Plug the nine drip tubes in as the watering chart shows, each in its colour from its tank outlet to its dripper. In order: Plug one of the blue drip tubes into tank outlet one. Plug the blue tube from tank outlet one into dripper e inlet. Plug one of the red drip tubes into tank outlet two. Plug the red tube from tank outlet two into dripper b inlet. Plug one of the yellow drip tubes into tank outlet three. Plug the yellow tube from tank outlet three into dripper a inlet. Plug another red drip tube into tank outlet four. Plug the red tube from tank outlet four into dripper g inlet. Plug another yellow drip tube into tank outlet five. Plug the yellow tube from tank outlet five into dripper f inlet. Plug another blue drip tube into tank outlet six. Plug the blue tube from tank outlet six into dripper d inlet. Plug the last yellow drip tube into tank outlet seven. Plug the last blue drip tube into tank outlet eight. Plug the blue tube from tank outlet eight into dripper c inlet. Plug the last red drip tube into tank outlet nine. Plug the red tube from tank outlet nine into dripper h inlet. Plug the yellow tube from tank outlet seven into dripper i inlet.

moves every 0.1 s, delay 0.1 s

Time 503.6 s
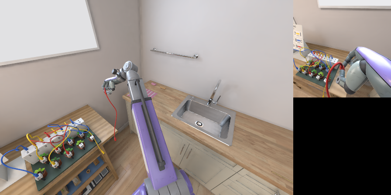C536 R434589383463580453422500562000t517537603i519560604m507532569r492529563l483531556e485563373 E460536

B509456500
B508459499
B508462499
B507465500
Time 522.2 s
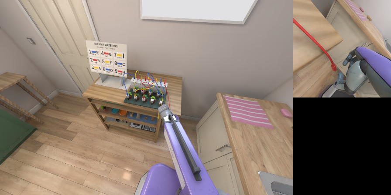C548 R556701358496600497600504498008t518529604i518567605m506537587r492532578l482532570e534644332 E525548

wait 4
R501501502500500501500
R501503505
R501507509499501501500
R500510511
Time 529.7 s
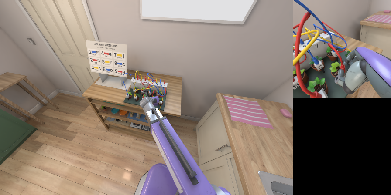C548 R512670401475573563596512524000t520537603i519557603m507532570r492529564l483531556e507630336 E525548

R500511500
R499511500500500500500
R499509500t500519488i504482487r500500499
R499504500t498507497i501494497
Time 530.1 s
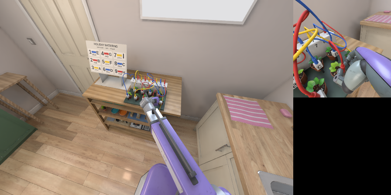C548 R512671401476573563596511524000t524537602i520556601m507532570r492529564l483531556e507631337 E525548

R498500500t498500500i500501501r499500500l499500500
R499499501t498499500r499500500l500500499
R499498501i500500501r500500499l501500500
R500493500500500500500t499499500i500500501r501500500l501500500
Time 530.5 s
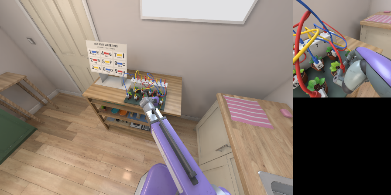C548 R512671400475573563596512524000t523535604i519559602m507532570r491529564l482531556e507630336 E525548

R501488499t499497499i499502501
R501484499t499497499i499502500
R501483499t499497499
R501488499t499499500i500502500m500500504r499500503l500500502
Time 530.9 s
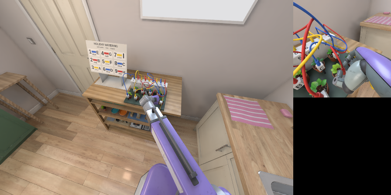C548 R512666400475574563596512524000t522532603i519561603m507532570r492529564l483531556e507627336 E525548

Rt498500500i500502501m500501507r499499505l500500509
Rt497501501m499503512r499501509l500500507
Rt497501501l500501509
Ri500500501
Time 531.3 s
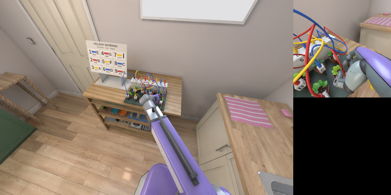C548 R512664400475574563596512524002t519532604i519563604m507534579r492529572l482530563e507625336 E525548

Rt498501500i499501501m500502506r500502505l500502507
Rt499504498i500497499m500501504r500501502l500501504
Rt500501500i500499500m500501504r500501502l500501503
Rt500504500i501496499
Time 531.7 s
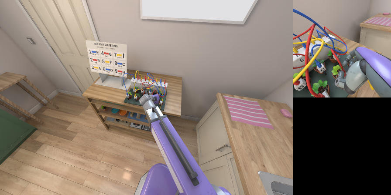C548 R512664400475574563596512524000t518534603i518562604m506536586r491531578l482532569e507625336 E525548

Rt500503501i501496500
hold
Rt500502499
R501499499t501508495i501491495m500499497r500499497l501500499
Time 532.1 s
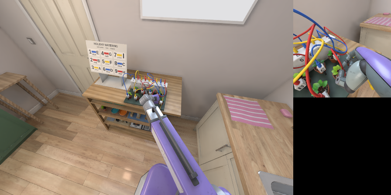C548 R512664400475574563596512524000t518537604i519558604m506536587r491531578l482532570e507625336 E525548

Rt502516490i503485489m500498496r500499496l501499496
Ri503486490m500498496r500499496l502499496
R501501499t501510494i502490493m500498496r500499496l502500496
R501504499t500505497i501494496m500498496r500499496l502500496
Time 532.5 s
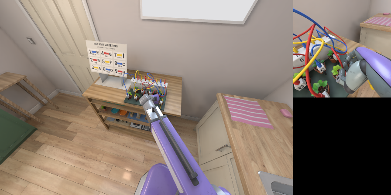C548 R512664400475574563596512524000t518540603i519556603m507534583r492530575l483531566e507625336 E525548

R501507499t500502499i500497498m500499496r500499496l501499496
R501508499t500501500i500498499m500499496r500499496l500499496
R501510500m500499496r500499496l500500498
R501510500t499501501i500499501m500500498r500500497l500501501
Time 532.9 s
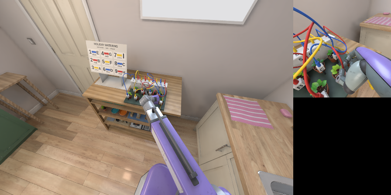C548 R512666400476573563596511524000t519539602i520556602m507533578r492529571l484530561e507626336 E525548

R500512501m500501501r500501500l500501504
R500515501i499498501m500501502
R500516501t498502500i500498501l500500502
Rt498504500i500497501m500500499r500500497l501500500
